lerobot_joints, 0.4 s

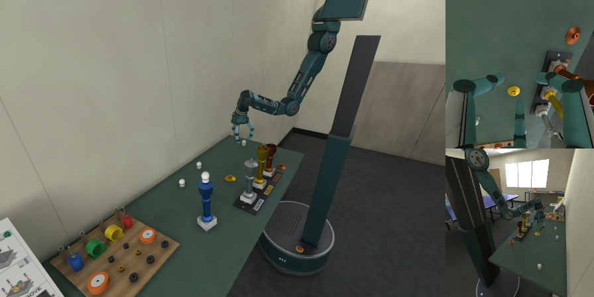R joints -51 17 95 -31 -102 -117, 351 282 183, -15 2 -99, -92 36 15, 64, tips 0 -40 152, 35 20 152, -36 21 153. Torso joints 839. Base. Camera -158 1252 697, 48 -74 -47, -83 -55 1
{"j1.pos": -51.5, "j2.pos": 16.7, "j3.pos": 95.2, "j4.pos": -31.2, "j5.pos": -101.7, "j6.pos": -117.4, "grip.pos": 44, "thumb_x.pos": 0.0, "thumb_y.pos": -40.3, "thumb_z.pos": 151.9, "index_x.pos": 34.8, "index_y.pos": 20.1, "index_z.pos": 151.9, "middle_x.pos": -35.6, "middle_y.pos": 20.6, "middle_z.pos": 152.8, "t1.pos": 838.7, "forward.pos": 0.0, "left.pos": 0.0, "turn_left.pos": 0.0}

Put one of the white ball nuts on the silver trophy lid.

{"j1.pos": -43.1, "j2.pos": 16.0, "j3.pos": 89.6, "j4.pos": -33.9, "j5.pos": -101.9, "j6.pos": -108.0, "grip.pos": 43, "thumb_x.pos": 0.0, "thumb_y.pos": -39.7, "thumb_z.pos": 151.9, "index_x.pos": 34.3, "index_y.pos": 20.1, "index_z.pos": 151.9, "middle_x.pos": -35.8, "middle_y.pos": 20.1, "middle_z.pos": 152.9, "t1.pos": 838.7, "forward.pos": -0.2, "left.pos": 0.0, "turn_left.pos": 0.0}
